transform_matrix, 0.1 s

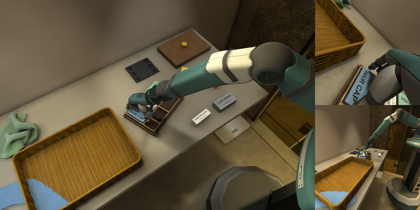R 752 77 866, 2 15 -99, 99 -12 0, 69, tips 15 -12 123, 15 101 125, 6 44 74. Base. Camera 433 478 1704, 26 -48 -84, -88 -48 0
matrix: 0.116 0.993 0.023 0.752 0.982 -0.118 0.149 0.077 0.151 0.005 -0.989 0.866; gripper: 0.069; thumb: 0.015 -0.012 0.123; index: 0.015 0.101 0.125; middle: 0.006 0.044 0.074
base: 0.000 0.000 0.000

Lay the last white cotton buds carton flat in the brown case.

matrix: 0.116 0.993 0.023 0.749 0.982 -0.118 0.149 0.076 0.150 0.005 -0.989 0.872; thumb: 0.015 -0.007 0.124; index: 0.015 0.098 0.124
